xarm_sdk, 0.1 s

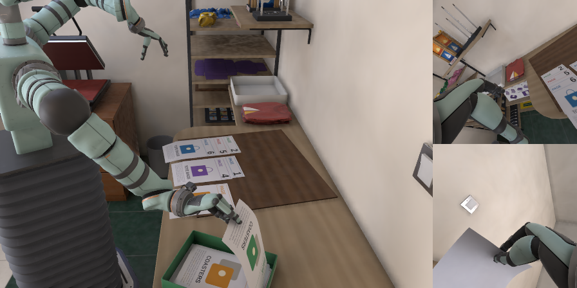R 294 -751 200, 51 -68 -53, 12 -55 82, 0, tips 13 31 106, 15 42 105, 5 37 59. L 466 39 365, 0 0 -100, -100 0 0, 81, tips 13 10 103, 18 -89 104, 3 -90 105. Base. Camera -56 -1208 722, 47 73 -49, 84 -54 0
right.set_servo_cartesian([293.8, -751.3, 200.1, 122.8, -11.5, 29.4])
right.set_gripper_position(0)
right.move_thumb(12.9, 31.0, 105.8)
right.move_index(15.1, 42.4, 105.4)
right.move_middle(5.3, 36.7, 58.6)
left.set_servo_cartesian([465.9, 38.7, 365.1, -179.9, 0.0, -90.0])
left.set_gripper_position(850)
left.move_thumb(12.7, 10.3, 103.3)
left.move_index(17.8, -89.0, 104.3)
left.move_middle(3.4, -89.5, 105.2)
base.move(0.0, 0.0, 0.0)

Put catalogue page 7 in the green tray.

right.set_servo_cartesian([268.2, -715.9, 177.4, 122.9, -11.5, 28.7])
right.move_thumb(13.1, 40.0, 103.1)
right.move_index(15.3, 35.6, 103.2)
right.move_middle(5.3, 36.6, 59.2)
left.set_servo_cartesian([465.7, 38.0, 365.4, -179.9, 0.0, -90.0])
base.move(-0.1, 0.0, 0.0)
